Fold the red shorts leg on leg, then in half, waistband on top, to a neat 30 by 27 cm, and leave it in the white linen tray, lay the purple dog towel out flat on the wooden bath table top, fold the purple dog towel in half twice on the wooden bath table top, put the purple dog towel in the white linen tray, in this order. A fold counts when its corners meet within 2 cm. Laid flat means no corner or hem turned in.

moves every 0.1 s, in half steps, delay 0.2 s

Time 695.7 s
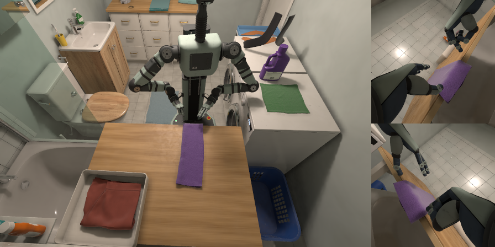C555 R496742439527579445535439429000t518537567i514540605m505537563r492534556e416703474 L529743440469579447541561568069t517467605i521393595m503376591r486383587e622716488

Rt500500503i500504501m500499501 Li500494494
Rt499496519i499518504m499501513r500499506 Li500494494
Rt497479534i500531503m499513530r499504527 Lt500501501
Rt495459532i502538500m498540539r498524543 Lt501500500
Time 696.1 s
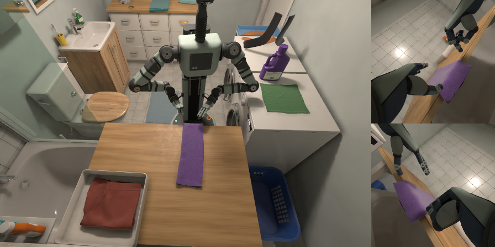C555 R496742439527579445535439429000t518537569i514542605m505536564r492534556e416703474 L529743440469579447541561568072t517467604i521387590m503376591r486383586e622716488

Rt496456518i501531497m499550529r498547539 Lt500499500
Rt498471504i502522495m499535512r499552520 Lt500500499
Rt499486498i503511497m500520501r499530505 Lt500501501
Rm500508499r500515498 Lt500502501
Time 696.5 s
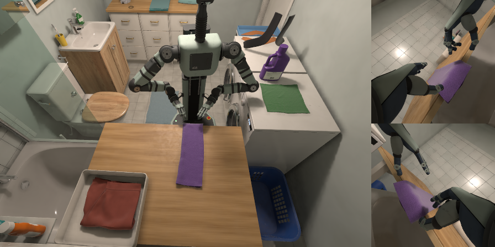C555 R496742439527579445535439429069t513498605i515582606m503577606r490564603e416703474 L529743440469579447541561568074t518467605i521385588m503376591r486383586e622716488

Rr500507499
Rr500505499 Lt499502500
Rt503517501i501510495m500513497r499512496 Lt500501500
Rt505530502i502508497m500519494r498518492 Lt500501500
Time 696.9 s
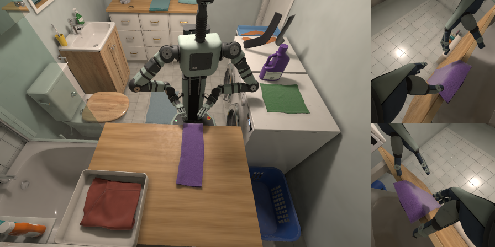C555 R496742439527579445535439429081t512490603i518587605m503589605r490589603e416703474 L529743440469579447541561568075t518469606i521385588m503376591r486383586e622716488

Rt505538501i502508497m500519493r497518491 Lt500502501
Rt503529500i501508496m500515493r497517489 Lt500503501
Rt501519499i501507496m500511495r498512491 Lt499503501
Ri501507496m500508496
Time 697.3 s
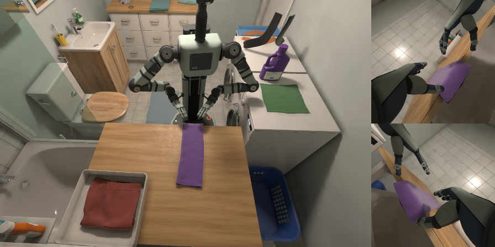C555 R496742439527579445535439429068t517521606i520595602m503608599r487607595e416703474 L529743440469579447541561568077t517471606i521385587m503376591r486383586e622716488

Rt500504499i501507495m501507496r500503497
Ri501507495m501506496
Ri500507495m500505497
Ri500507495m500503498 Lt501499500
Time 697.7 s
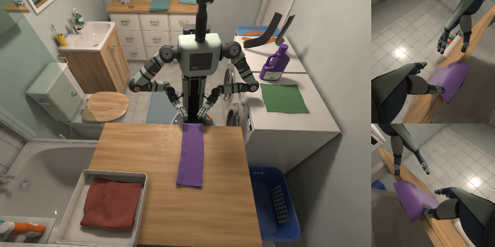C555 R496742439527579445535439429064t518534604i520601599m503619594r486617587e416703474 L529743440469579447541561568080t516473607i521384587m503376591r486383586e622716488

Rt500501499i500507495
Ri501507495
Ri501507495
Rt501501499i501506494
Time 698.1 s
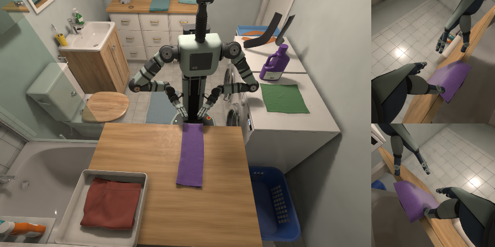C555 R496742439527579445535439429068t518534604i520606595m504623591r486617587e416703474 L529743440469579447541561568080t517473607i521384587m503376591r486383586e622716488

Rt501501500i501506494
Ri501506494
Li500499499
Rt499498500i500505495
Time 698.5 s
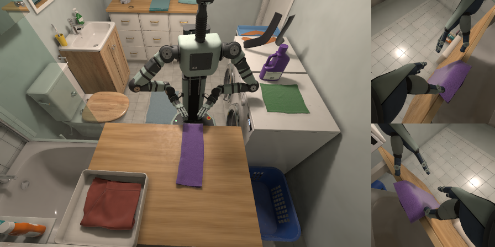C555 R496742439527579445535439429069t519536604i521612591m504623591r486617587e416703474 L529743440469579447541561568079t517473607i521384587m503376591r486383586e622716488

R502502502 L502502502
R502506502i500503497 L500506502
R502510504e497504510 L500510502
R502516504i500501499e496506516 L500514502
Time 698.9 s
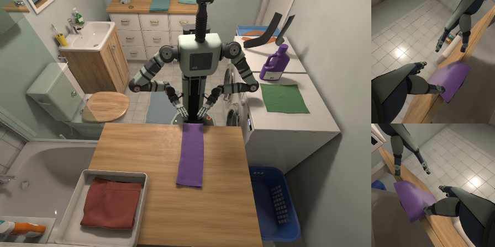C555 R497742439527579445535439429073t518534604i521616587m504623591r486617587e416703474 L530743440469579447541561568080t517472607i521383586m503376591r486383586e622716488

R502520504e499508514 L500520502
R502524502e501510514 L500524502
R504526502e500512516 L500526502
R504526504e500514518 L500528502
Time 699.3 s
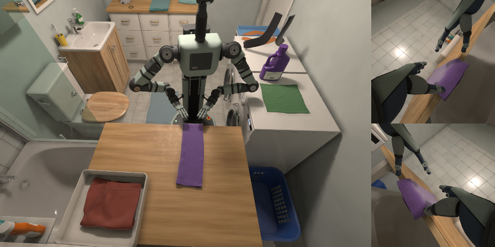C555 R497746439527579445535439429073t518534604i521616586m504623591r486617587e416705477 L529747440469579447541561568080t517473607i521383586m503376591r486383586e621717488

R503528506e500514520 L500528502
R502528504e502512520 L500526502
R502526504e503510514 L500524502
R502522504e505510507 L500522502
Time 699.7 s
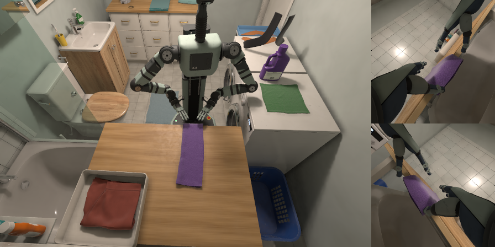C555 R497753440527579445535439429073t518534604i521617586m504623591r486617587e417708482 L529753440469579447541562567080t517473607i521383586m503376591r486383586e620718489

R502518502e506508503 L500520500
R502514502 L500514500
R502508502 L500508502
hold
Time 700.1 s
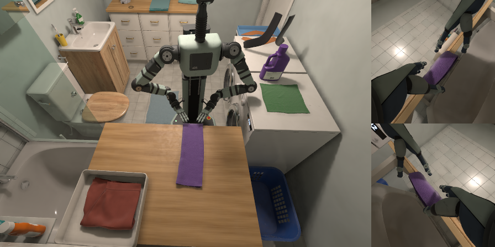C555 R497758440527579445535439429073t518534604i521617586m504623591r486617587e418710483 L529758440469579447541562567080t517473607i521383586m503376591r486383586e619719489

hold
hold
R502502500 L500500500
R504506496 L500502498
R505508494 L498504496
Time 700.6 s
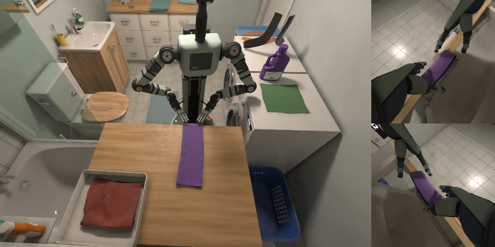C555 R498758440527579445535439429073t518534604i521617586m504623591r486617587e418710483 L529759440469579447541562567080t517473607i521383586m503376591r486383586e619719489

R507510491 L497506494
R509510489 L495506493
R509508487 L493506491
R510506485 L493504491
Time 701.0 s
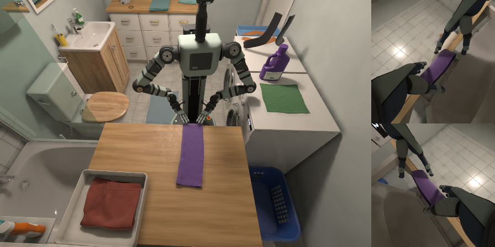C555 R499761438527579445535439429073t518534604i521617586m504623591r486617587e420711481 L528760439469579447541562567080t517473607i521383586m503376591r486383586e617719488

R508504483 L495502491
R510500483 L495502491
R510500483 L493502489
R508500483 L495500489
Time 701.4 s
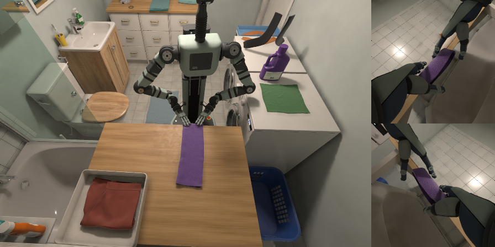C555 R501762434527579445535439429074t518534604i521617586m504623591r486617587e422712479 L527761436469579447541562567080t517473607i521383586m503376591r486383586e616720487

R508500485 L497500492
R507500489 L497498494
R505500494 L496498496
R502500498
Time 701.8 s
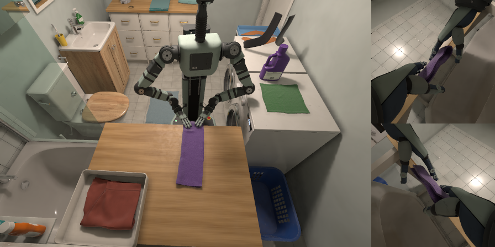C555 R503762430527579445535439429074t518534604i521617586m504623591r486617586e423712477 L526762434469579447541562567080t517473607i521383586m503376591r486383586e615720485

hold
Ri500499500
hold
hold
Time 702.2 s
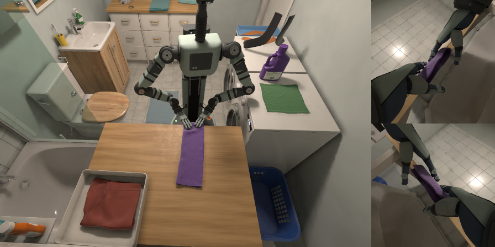C555 R503762430527579445535439429074t518534604i521617586m504624591r486617586e423712477 L525762433469579447541562567080t517473607i521383586m503376591r486383586e615720485

Ri500502498
hold
Ri500501498
R500502500i500499500 L502502500
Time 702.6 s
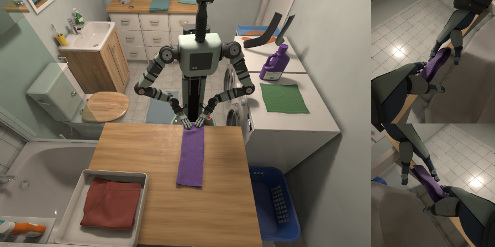C555 R503762430527579445535438429074t518534604i521617586m504624591r486617586e423712477 L525762433469579447541562567080t517473607i521383586m503376591r486383586e615720485

R500502498 L500504498
R500504498i500501499 L500506498
R500508498 L500506498
R500508496 L500506498
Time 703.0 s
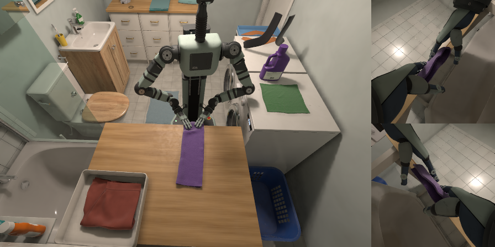C555 R503762429527579445535438430073t518534604i521616587m504624591r486618586e423712476 L525763433469579447541562567080t517473607i521383586m503376591r486383586e614720485

R500508496 L500506496i500501500
Ri500499501 L500506496502500500500
hold
R500506500 Li500499499
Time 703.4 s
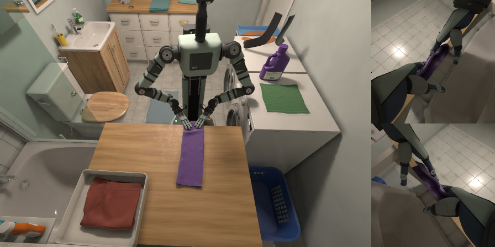C555 R503763429528578444535438430075t518534604i522618585m504625590r486619585e423713476 L525763432468578447541562567080t517473607i521383586m503376591r486382586e614720484

hold
hold
Li500501501
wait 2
R500506498 L500504498
R500506496 L500504496
R501504492 L501502494
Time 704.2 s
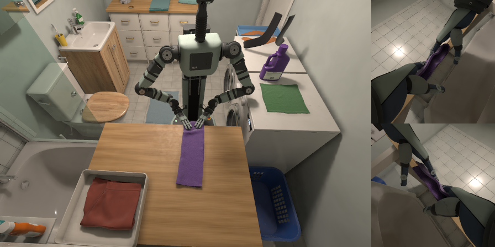C555 R503763429528578444535437430075t518534604i522618585m504625590r486619585e424713476 L525764432468578447540562567080t517473607i522383585m503376590r486382586e614720484

R501504492 L501502492
R501504492 L501502492
R499504494 L501502494
L500502496
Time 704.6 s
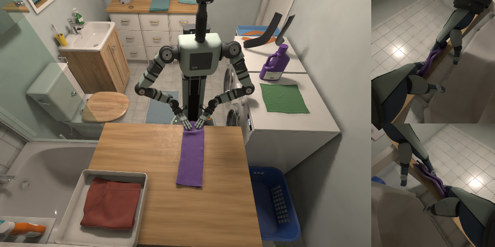C555 R503763427528578444535437430075t518534604i522618585m504625590r486619585e424712475 L525763431468578447540562567080t517473607i522383585m503376590r486382586e614719483

hold
hold
R500502500
R500500500 L502498500
R502496502 L502496500
